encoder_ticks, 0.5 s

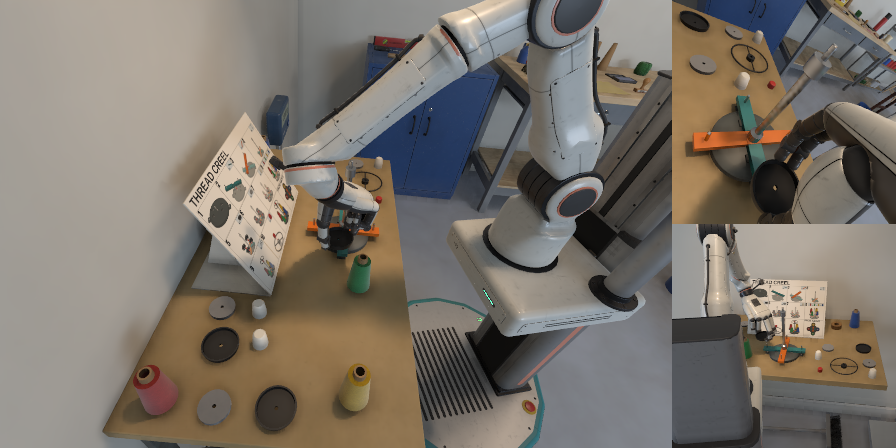R joints 3 25 109 -49 91 125, 476 -119 102, 2 1 -100, -82 -58 -2, 69, tips 21 20 177, 34 110 178, 9 111 178, -14 59 81, -31 59 73. Torso joints 508. Base. Camera 634 458 666, -18 -72 -66, -98 18 8
2084,2333,3286,1491,3088,3475,69,21,20,177,34,110,178,9,111,178,-14,59,81,-31,59,73,508,0,0,2048

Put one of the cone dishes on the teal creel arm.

2107,2336,3320,1490,3055,3497,54,21,31,176,33,104,177,9,106,177,-15,62,79,-30,59,72,508,0,0,2048
